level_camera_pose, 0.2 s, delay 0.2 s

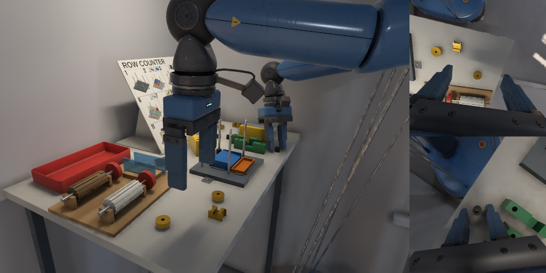R 230 309 780, 8 96 -28, -96 0 -28, 33. L -15 196 393, 0 100 0, -45 0 -89, 88. Base. Camera 326, 1 34 94, 100 -2 0
R557577445508596472404500472033 L496549348500600500455500411088 B500500500

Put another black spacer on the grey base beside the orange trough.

R557577445508596472404500472007
